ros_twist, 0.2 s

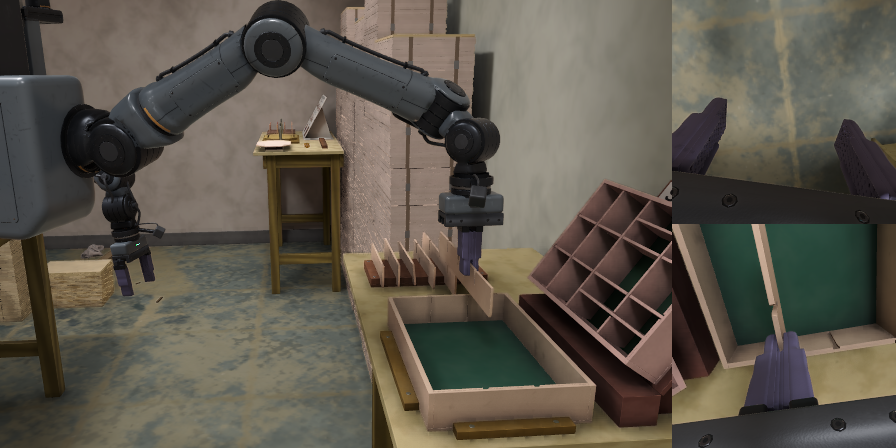R 67 -849 970, -6 -3 -100, -31 95 0, 3. L 390 -5 747, 1 -14 -99, -100 -1 -1, 94. Base. Camera -871 -855 1291, 94 23 -26, 24 -97 -1

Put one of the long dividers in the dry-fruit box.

right_twist: {linear: {x: -0.269, y: 0.009, z: -0.002}, angular: {x: 0.00, y: 0.00, z: 0.00}}
right_gripper: {position: 0.000}
left_twist: {linear: {x: 0.000, y: 0.000, z: 0.000}, angular: {x: 0.00, y: 0.00, z: 0.00}}
left_gripper: {position: 0.094}
cmd_vel: {linear: {x: 0.000, y: 0.000}, angular: {z: 0.00}}
